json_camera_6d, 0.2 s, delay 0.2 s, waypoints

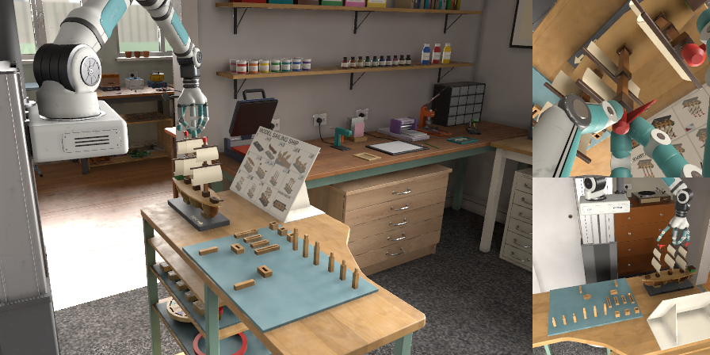R -258 -170 1718, 3 97 25, 90 -13 42, 9, tips 0 -12 146, 89 -29 145, 7 10 146, -8 11 146, -91 -30 145. Base. Camera 703, 2 -95 -31
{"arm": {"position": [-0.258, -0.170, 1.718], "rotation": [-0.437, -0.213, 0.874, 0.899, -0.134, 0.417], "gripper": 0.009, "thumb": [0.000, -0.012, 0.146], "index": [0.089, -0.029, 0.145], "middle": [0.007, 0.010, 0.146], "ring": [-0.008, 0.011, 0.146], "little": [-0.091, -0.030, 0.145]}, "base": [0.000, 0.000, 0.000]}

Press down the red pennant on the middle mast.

{"arm": {"position": [-0.258, -0.169, 1.718], "rotation": [-0.438, -0.213, 0.873, 0.898, -0.134, 0.418], "gripper": 0.000, "thumb": [0.000, 0.000, 0.139], "index": [0.089, -0.029, 0.145], "middle": [0.001, 0.000, 0.141], "ring": [-0.001, 0.002, 0.140], "little": [-0.089, -0.029, 0.145]}, "base": [0.000, 0.000, 0.000]}
